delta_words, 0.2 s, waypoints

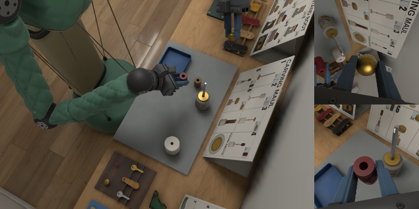R 21 1007 492, 70 64 33, 43 0 -90, 31. L 192 861 582, 6 71 -71, 56 -61 -56, 31. Camera 1213, -7 93 36, 100 8 0

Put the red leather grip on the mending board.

R left 47 down 92 away 18 cw 2 close 30 L down 1 tipaway 0 close 31
